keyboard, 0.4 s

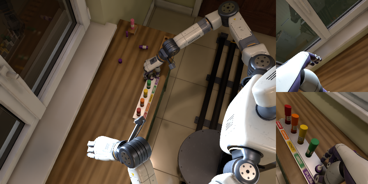R 82 1353 686, 4 98 -20, -98 0 -19, 21, tips 15 22 124, 15 73 125, 7 44 70, -10 41 63, -22 40 56. L -97 972 204, 0 100 0, 94 0 -33, 96, tips 15 12 123, 21 -106 124, 4 -106 125, -13 -107 122, -28 -104 102. Base. Camera 2144, 1 92 40, 100 -1 0

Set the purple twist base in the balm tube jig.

R> a6 r4 w28 i2 e10 l2 z8 thumb 0 -3 0 ring 0 0 1
